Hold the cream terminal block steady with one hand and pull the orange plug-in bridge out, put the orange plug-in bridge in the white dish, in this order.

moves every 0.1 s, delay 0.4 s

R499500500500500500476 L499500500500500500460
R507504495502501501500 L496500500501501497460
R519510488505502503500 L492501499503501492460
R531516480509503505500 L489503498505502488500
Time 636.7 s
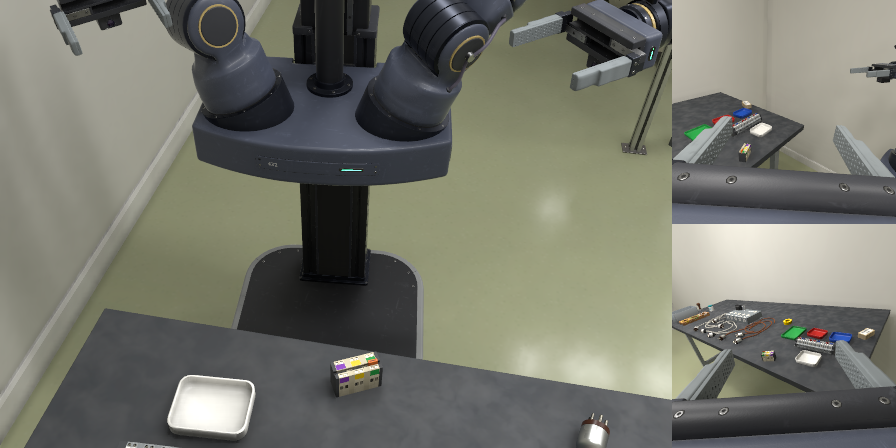C543 R430601452548512413412508453110e451548543 L561600434409507458458503591110e610583536

R538520474511505507500 L486504497507503485460
R541523471511505507500e510505508 L484505495507503483460
R541525470510505507500e499499498 L482506494507503482460
R537525471509504506500e488493487 L482509491507503483473
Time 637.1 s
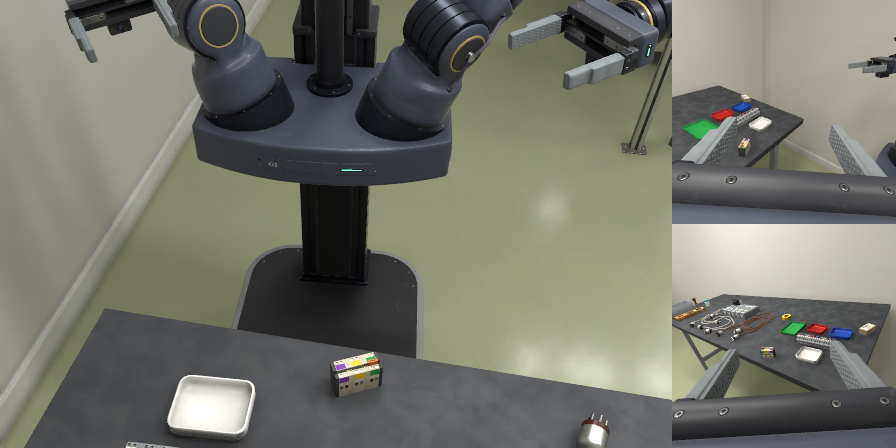C543 R436604448546518413411508455092e452549545 L559600434410515459459503591093e608581535

R533524474508503505500e478489479 L482511488506502485500
R529522475506503504500e478488470 L483513485505502487500
R526520477505502503500e492490464 L483516483505502488500
R524520478504502502500 L482519480505502489500
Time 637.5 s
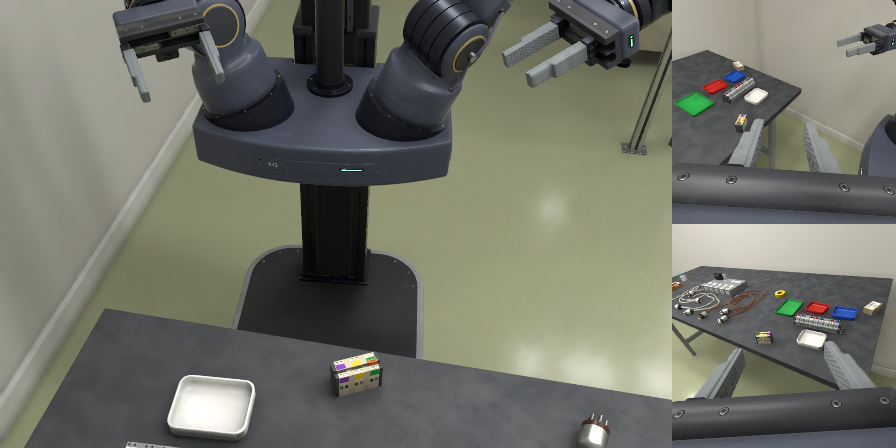C543 R453613436538535414408505462086e455550548 L553603432415540466464503593035e600569530

R523519478504502502500e533497462 L483520478504502490500
R522519477504501502500e544502462 L484521478503501492500
R522520477503501502500e545507464 L484521478502501493500e431473454
R521521478503501502500e542511467 L485521476502501494500e432483452
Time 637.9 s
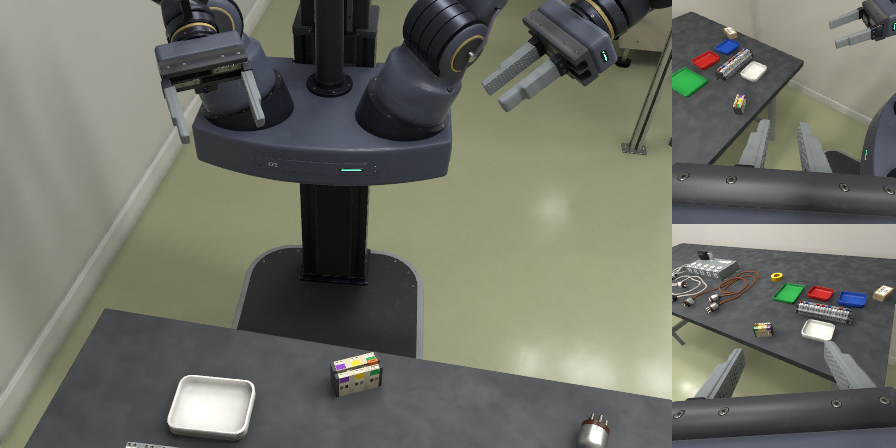C543 R466624425532545416406503466086e451545532 L545610424424559474468501595030e588556515

R524524474503501502500 L484526471502501495500e441495446
R528528468503501502500 L482531467502500495500e451504444
R530531465503501501500 L481535464501500496500e460512446
R529532465502501501500 L481535464501500497500
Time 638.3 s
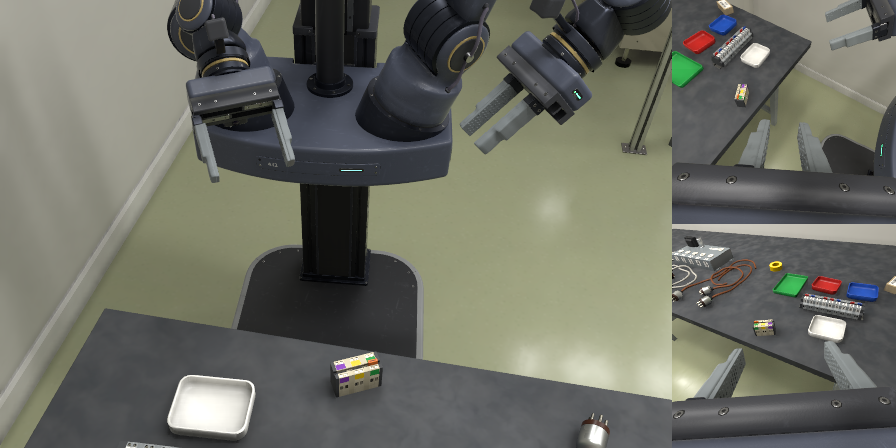C543 R476632415528550418405502468086e470548517 L539619414431569478470501595030e562546496

R529533465502500501500e539536464 L482535463
R527532465e538539468 L483533463
R526532465501500500500 L483533464
R526531466501501501500 L483532465499500500500
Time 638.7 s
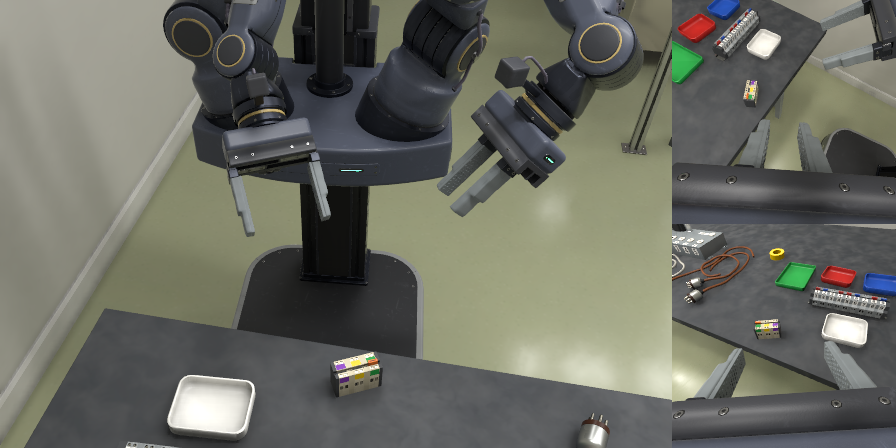C543 R487644403526554420405501470086e485555505 L532632401434573480471500596030e548548479

R521524473 L486525472
R516518480 L490518479
R508509489 L494508489
L497502497
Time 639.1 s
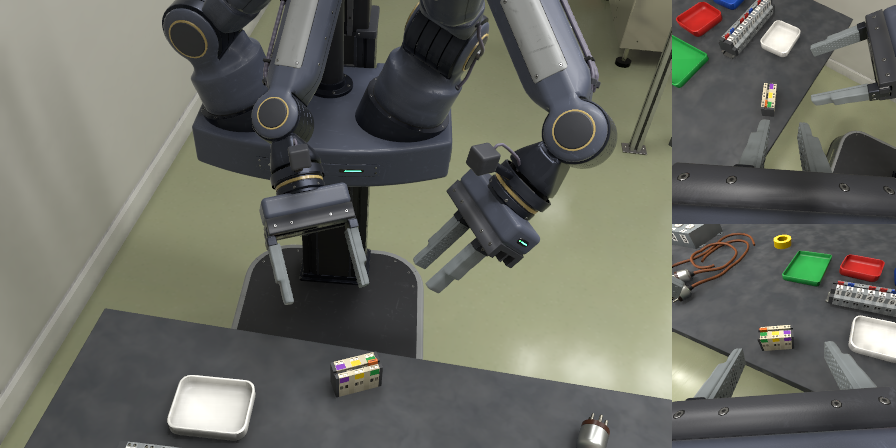C543 R499659386525557421404500470086e502574488 L524648383435573481471499596030e538561455

hold
hold
hold
hold
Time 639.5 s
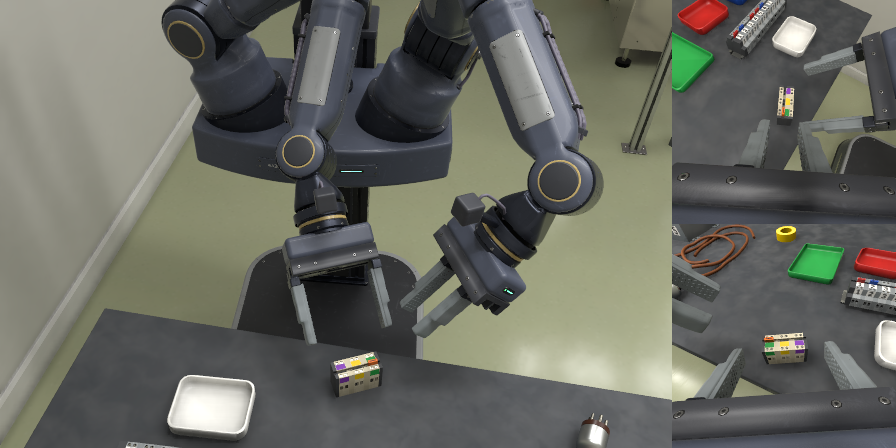C543 R504665380524557421404500471086e505580484 L522654377435573480471500596030e536566449

L499498501
R498498501 L499497502
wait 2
R499499501
hold
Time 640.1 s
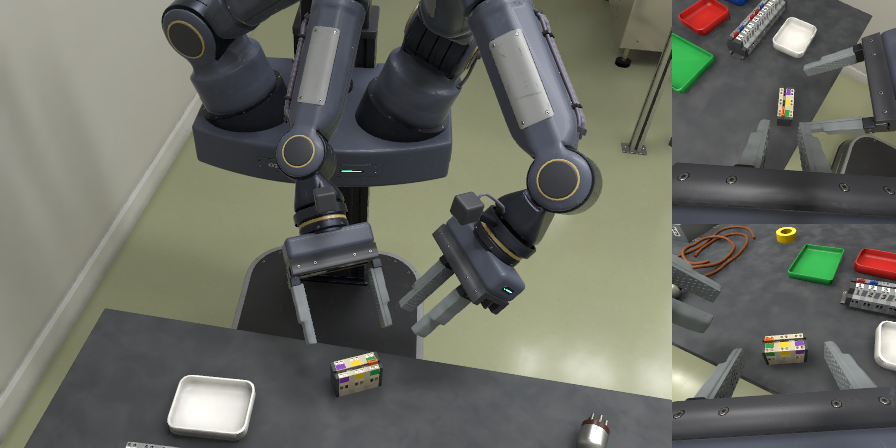C543 R504664380524557421404500471086e505580484 L521653377435573480471500596030e536566450

R500502499 L495502500500500500488
R501510496 L488508497
R503518492 L481514494
R503521490 L479517493e486512489
R504518490 L480517495
R502515491 L483516496
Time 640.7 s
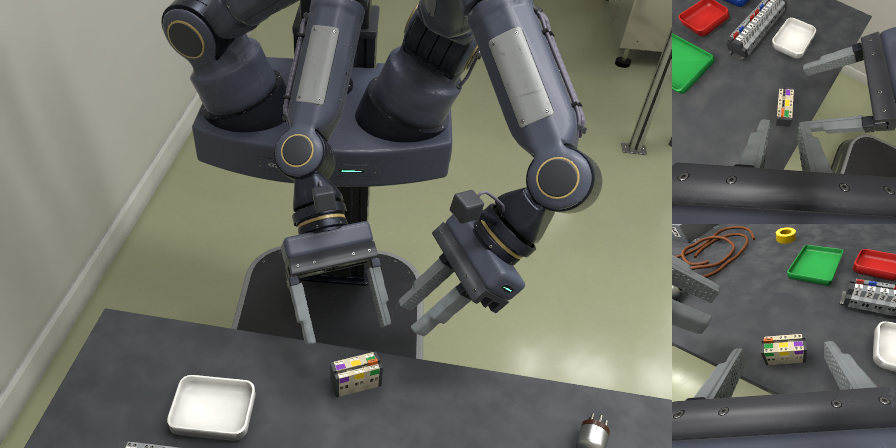C543 R504665379524557421404500471086e506582483 L520654377435573480471500596030e535567449

R502512493 L487514498e501508493
R501508495 L491510499e506505495
R501504497 L495505500e505503497
L497501500e502502498
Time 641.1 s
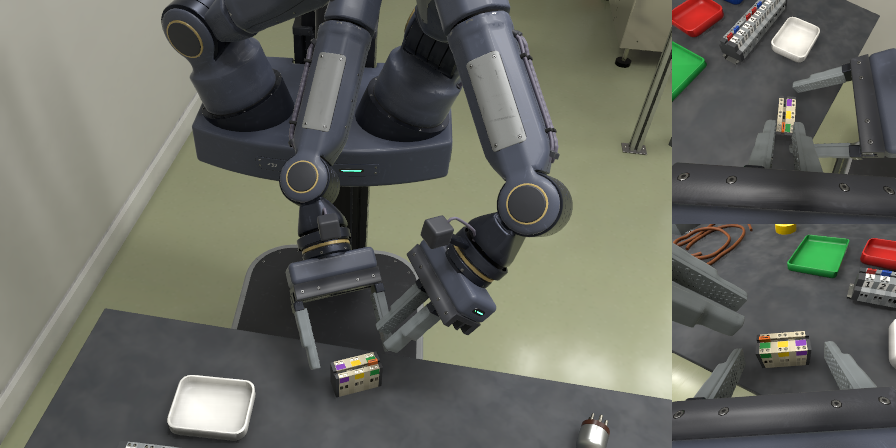C543 R505673375524557421404500471086e508588479 L513660374435573480471500596018e531570446

hold
hold
R499499501500500500460
R499499501500500500460
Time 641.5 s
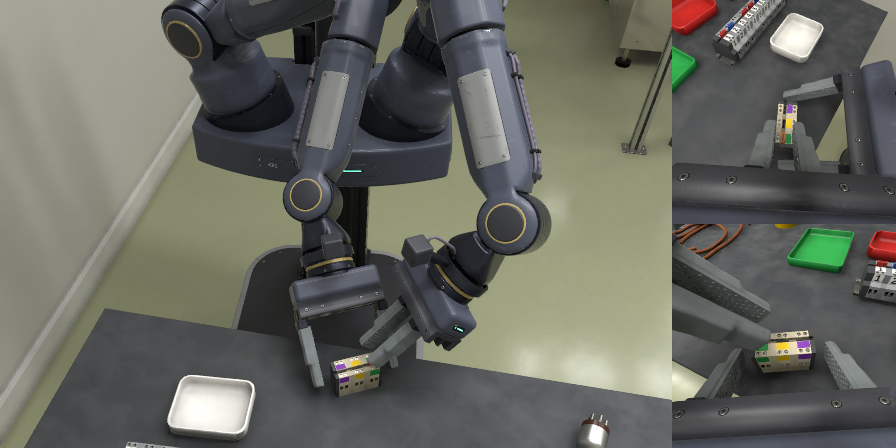C543 R506677373524557421404500471086e509593476 L509665373435573480471500596018e533572444

R499499501500500500460
hold
R499499501500500500460
R499499501500500500460
R499499501500500500490
R499499501500500500490
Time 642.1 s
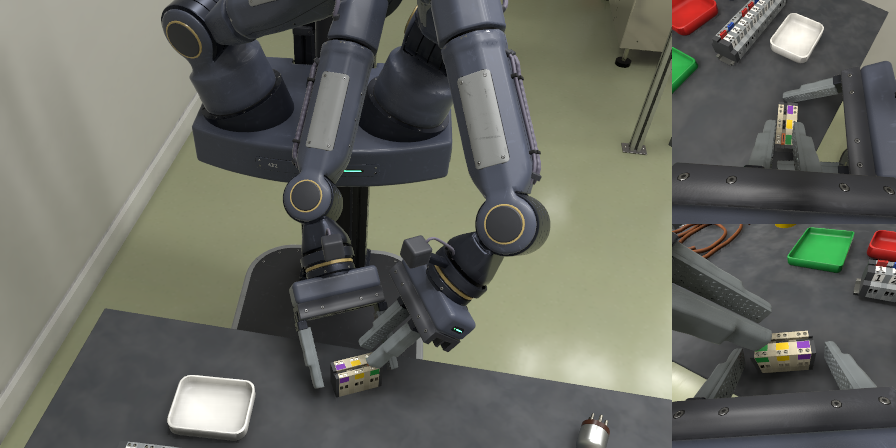C543 R506677373524557421404500471075e509592476 L509665373435573480471500596018e533572444

R500499501500500500490
hold
hold
hold
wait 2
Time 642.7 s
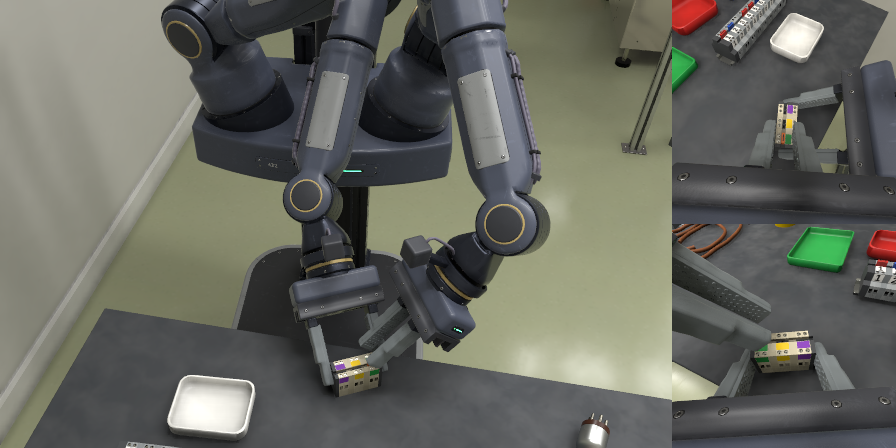C543 R506677373524557421404500471060e509592476 L509665373435573480471500596018e533572444

hold
hold
R499500502
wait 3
L499504501
L499508501
L499508501
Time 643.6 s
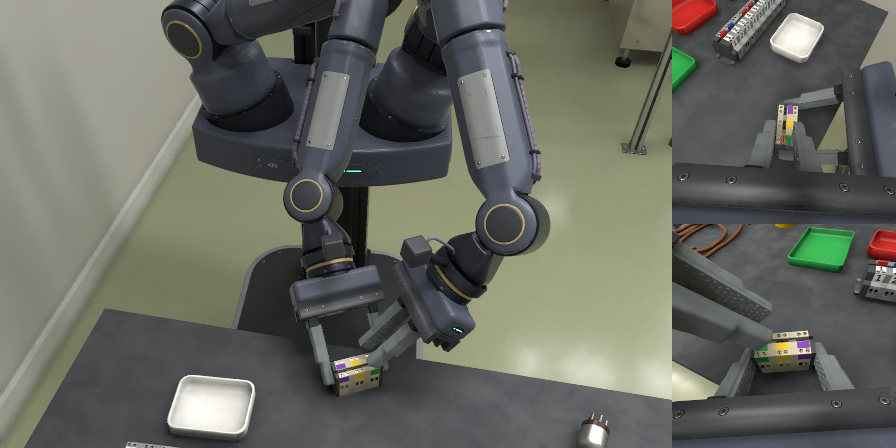C543 R506677373524557421404500471060e509592476 L509665373435573480471500596018e533572444

L500505501
L499503501
hold
L499499501
L499499501500500500482
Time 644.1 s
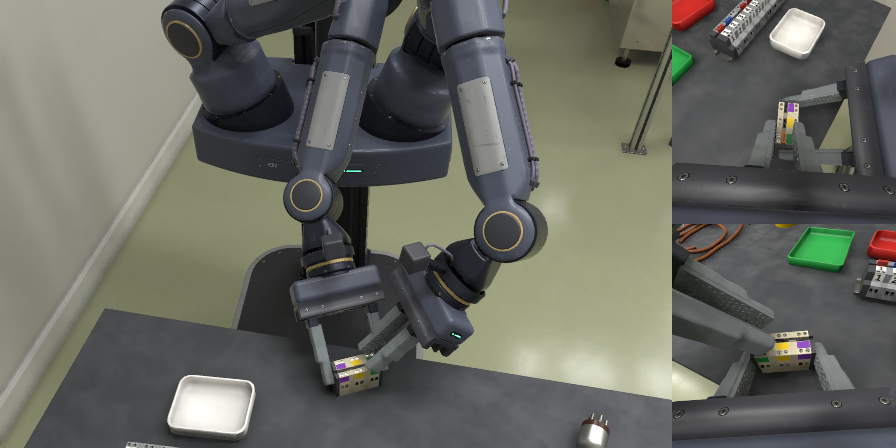C543 R506677373524557421404500471060e509592476 L509668373435573480471500596018e533574443

hold
L499499501
hold
hold
hold
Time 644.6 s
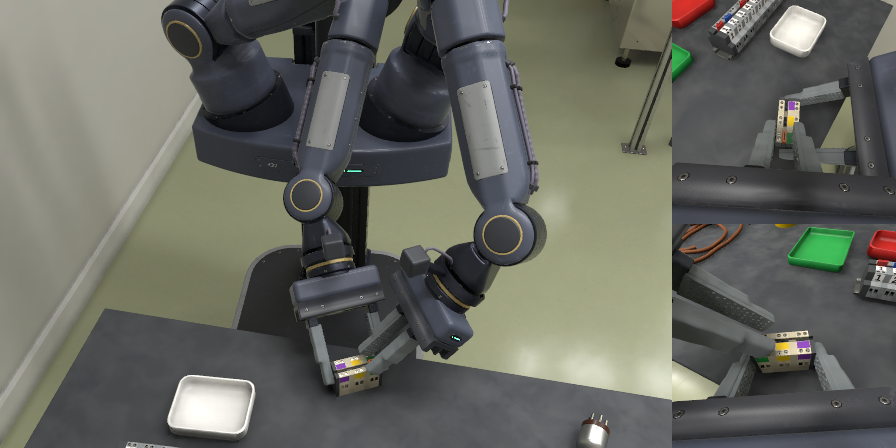C543 R506677373524557421404500471060e509592476 L509669373435573480471500596018e533574442

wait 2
R499503501e498501496 L500498501
R499506501e498502495 L500496501
R499507501e498503495 L500494501
R499508501e498503495 L499491501
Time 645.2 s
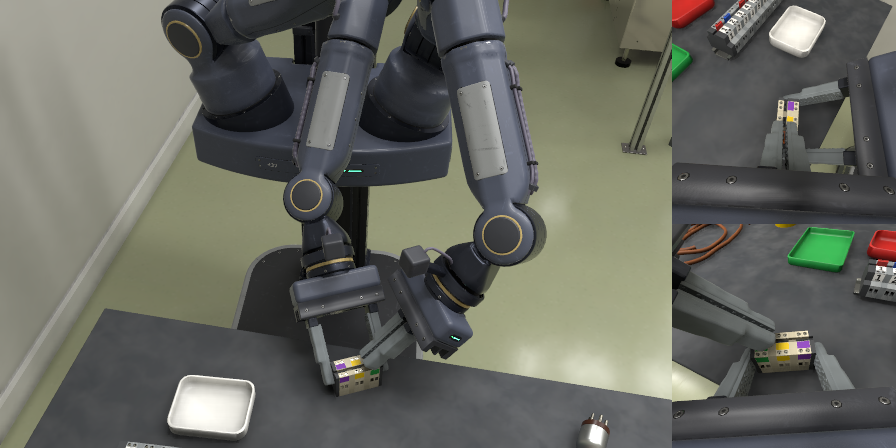C543 R506677373524557421404500471060e509592476 L509669373435573480471500596003e533574442

Re498503495 L499487501
L499484501
R498507502 L500485501
R498505502 L500490501
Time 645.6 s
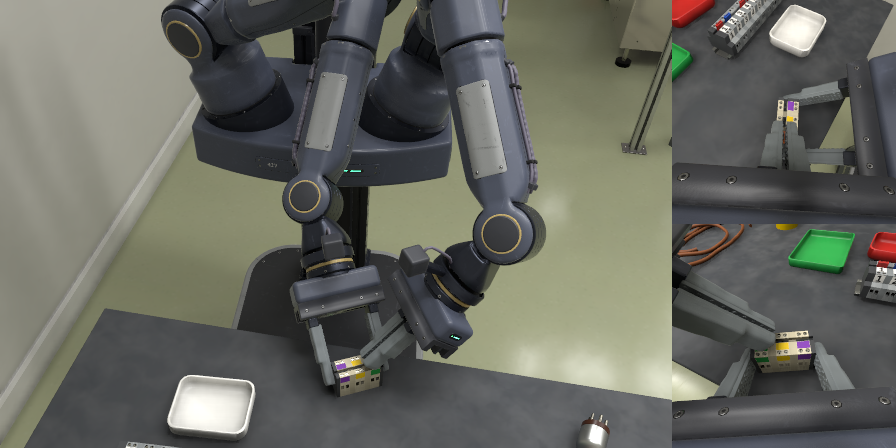C543 R506677373525555421404500470060e509592476 L509668373435574480470500595003e532574443

R498503502 L500490501
R498501502 L499490501
L499494501
hold
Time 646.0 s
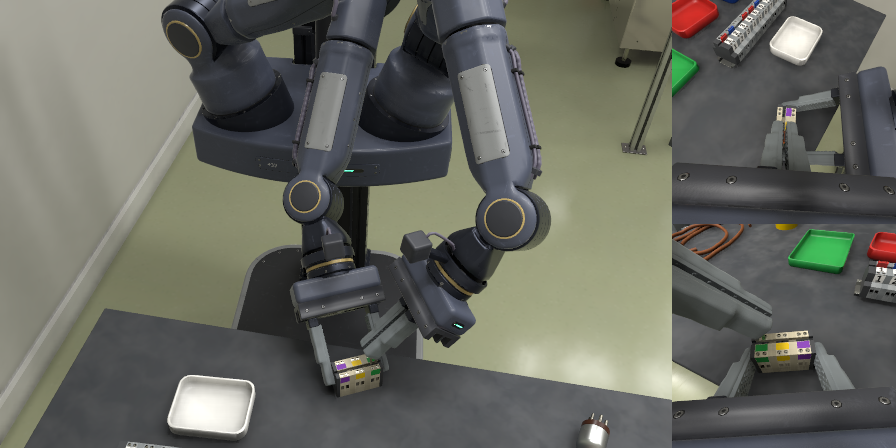C543 R506677373524556421404500471060e508592476 L509663373435573480470500596003e533571445

hold
hold
hold
hold
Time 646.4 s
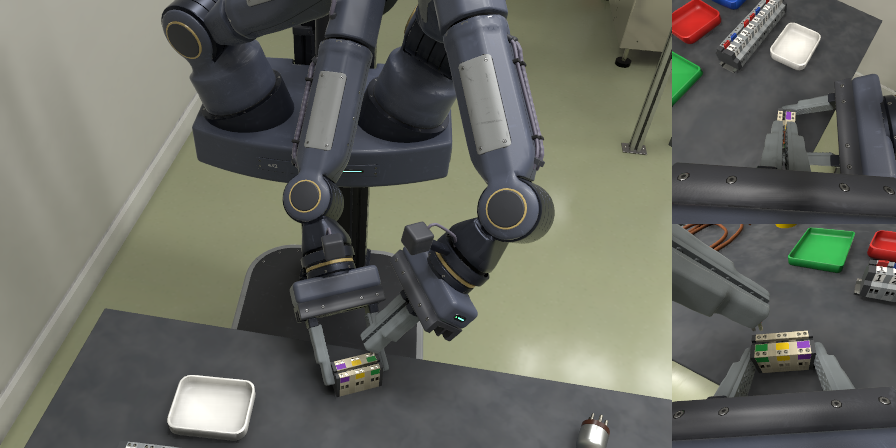C543 R506677373524557421404500471060e508591476 L509660373435573480471500596003e533570446

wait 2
R499501501500501500520 L500497502
L501494502
L502490502
L502487502
L501484502
R499497503 L499482501500499500500
R497489510 L491482500500497500500
R493480518500499500500 L483484498499494500500e488493509
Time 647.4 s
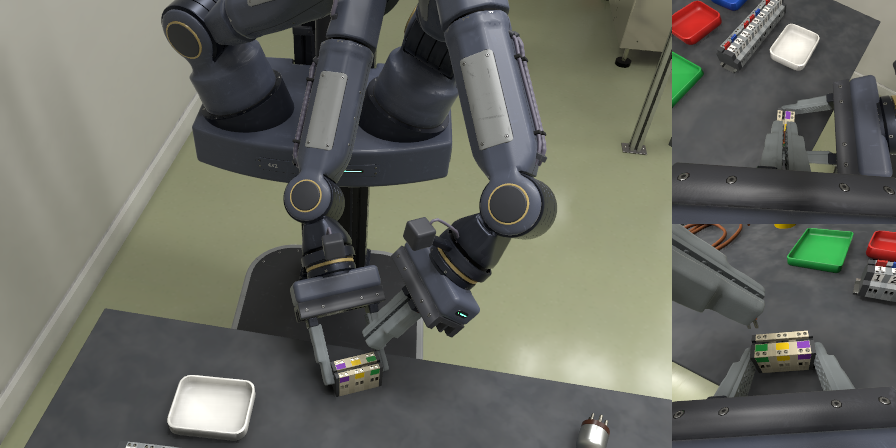C543 R506677373524556421404500471061e508592476 L510658374435573480471500596003e533569447

R486474526500498500500 L475490496499492501500
R477473531500498500500e486467516 L470496494499491501500
R469477532500496500500 L466501493499491501500
R464482531500494499500 L463503493499490501500
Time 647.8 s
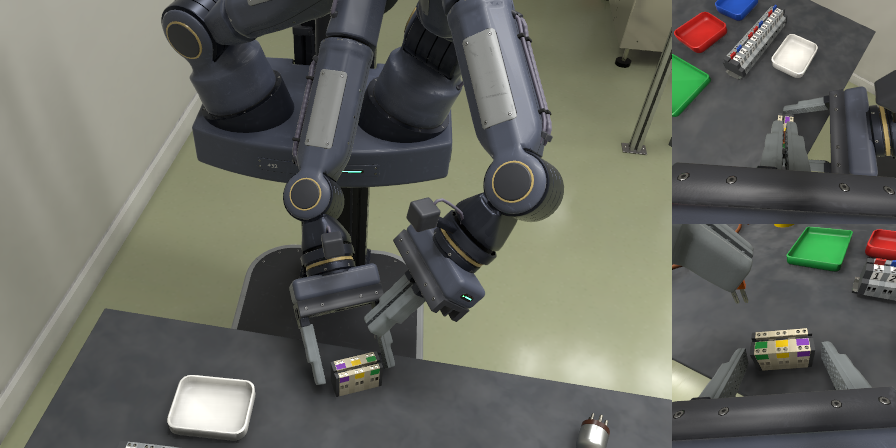C543 R506676374523557421404500472080e508590477 L509652373435573479469500595003e534566451

R460485530500494500500 L460505492499489501500
R460486529500494500500 L458505492499488501500
R460486529500494500500 L455506491499488501500e469509505
R461486529500494500500 L454508490499487501500e467512504
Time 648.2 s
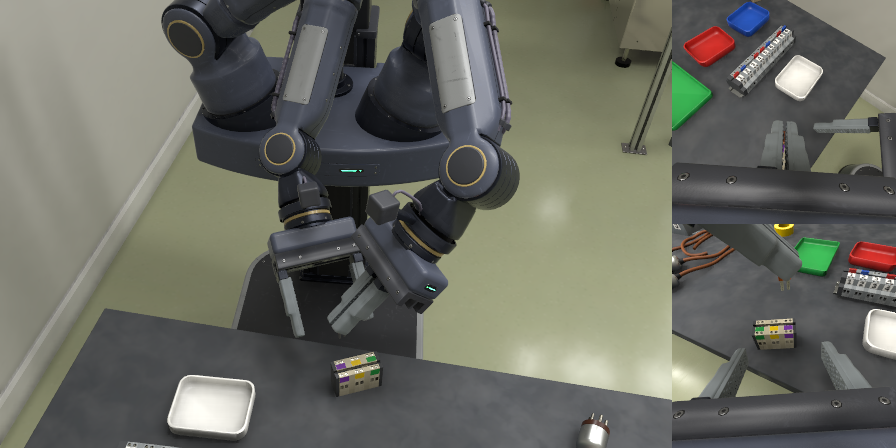C543 R496665388527557422406500467080e501575484 L496650370438572469456500590003e525564454

R461486529500494500500 L455514490498488502500e468516502
R463487528500494500500 L459520492498489502500
R469489524500495500500 L469527495499491501500
R477492518500496500500 L480530497499494501500
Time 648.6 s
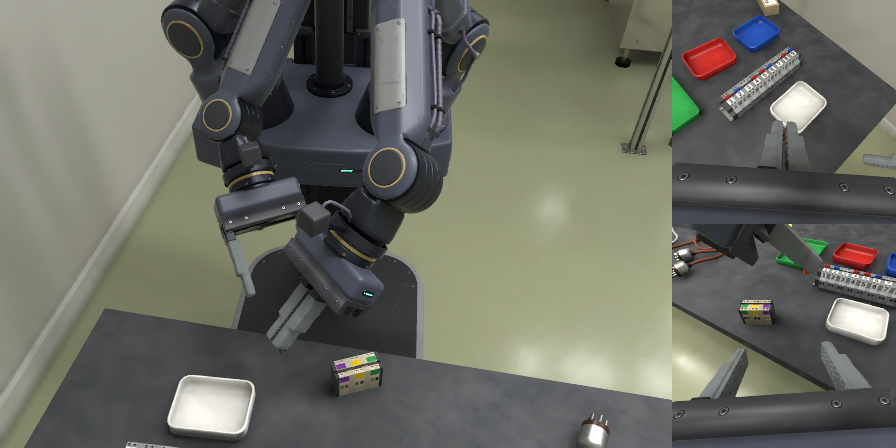C543 R479659400534557425409500459080e491566484 L478653366443571459441500581003e512568456

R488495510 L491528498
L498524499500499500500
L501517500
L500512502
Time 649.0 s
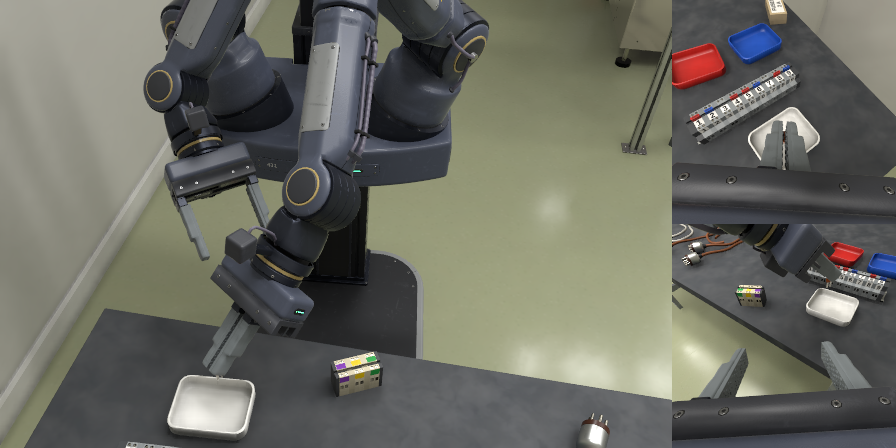C543 R465654410540556428412500452080e479559483 L462662363448569449430500571003e503576454

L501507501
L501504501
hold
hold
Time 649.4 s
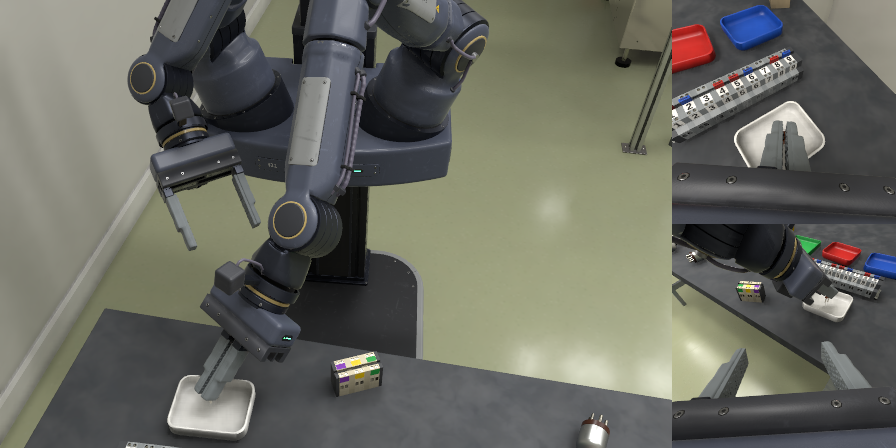C543 R463653412541557428413500451080e478558483 L461672362449569448429500570003e503580450

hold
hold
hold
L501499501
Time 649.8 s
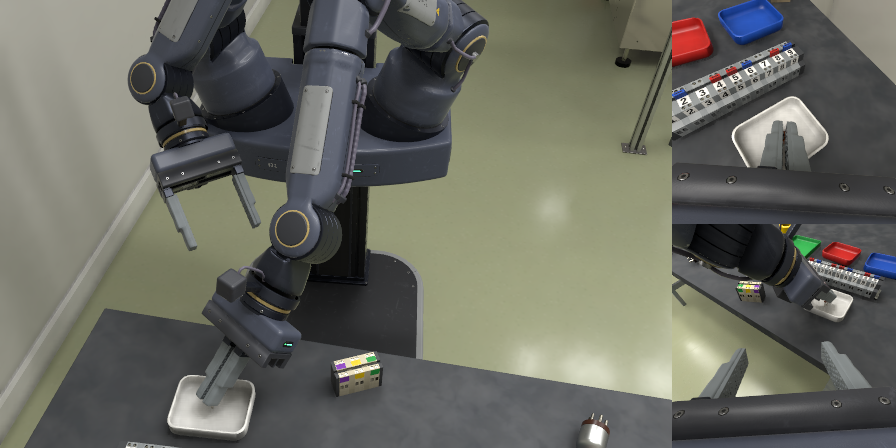C543 R463653412541557428413500451080e478558483 L461673362449569448429500570003e503580450

hold
R501500500
hold
hold
L501499501500500500524
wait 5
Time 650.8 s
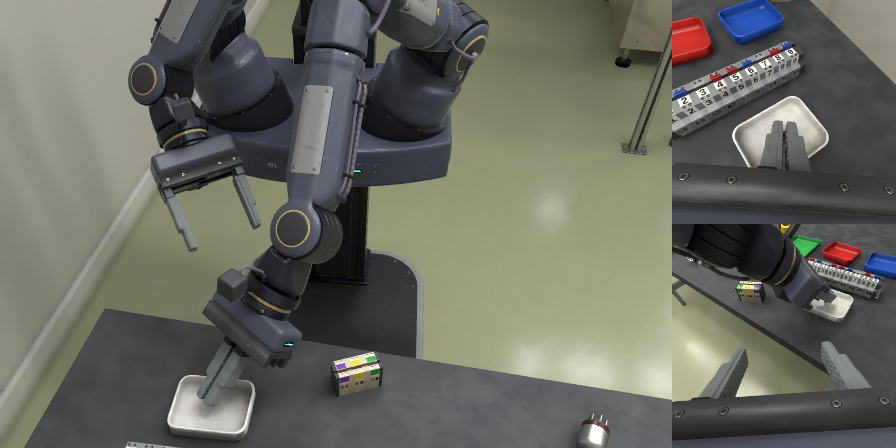C543 R463653411541557428413500451080e478559483 L461673362449569449429500570003e503580450

L500497502
L503488504e500493506
L507476508e503484512
L513466513e508475518
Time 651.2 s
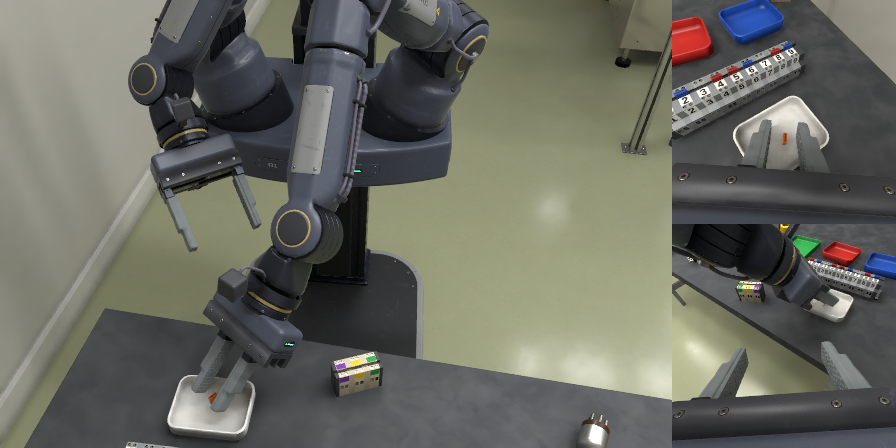C543 R463653411541557428413500451080e478559483 L461673362449569449429500570027e503580450

L516463517e512472521
L516467516e512475520
R500499501 L513476513e509482515
L507487508500500500500e505491508
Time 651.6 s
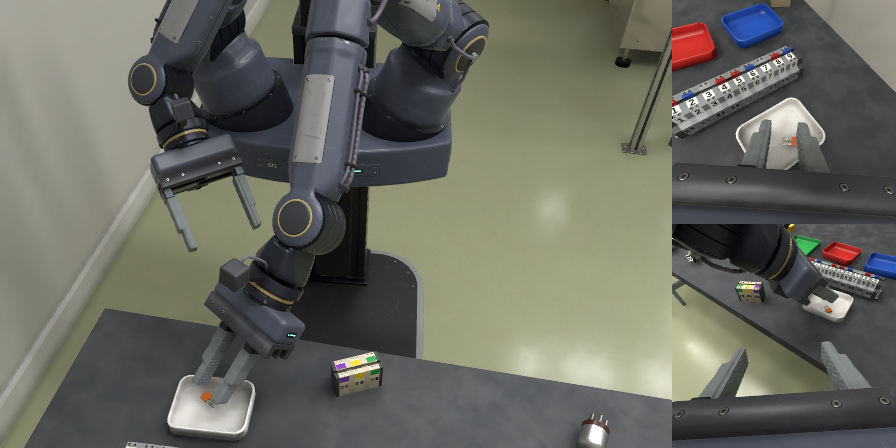C543 R463653411541557428413500451080e478559483 L462669364449569448429500570027e504577453

hold
hold
hold
hold
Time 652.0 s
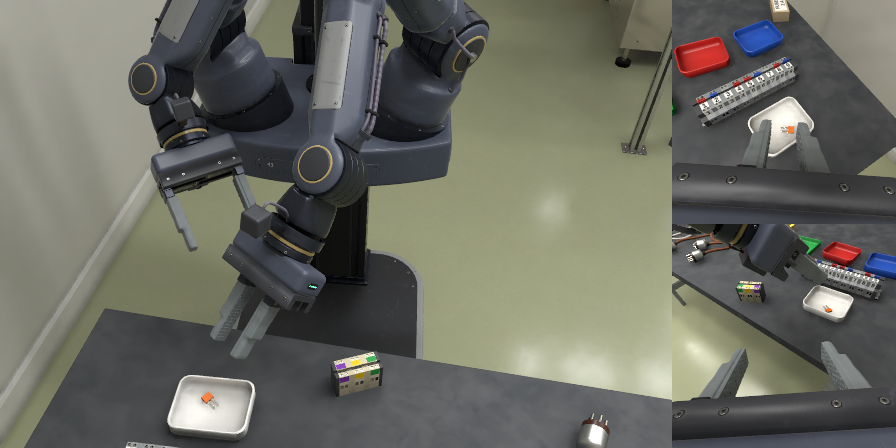C543 R463653411541557428413500451080e478559483 L468655370449569448429500570027e509566461

hold
hold
L501499501
hold
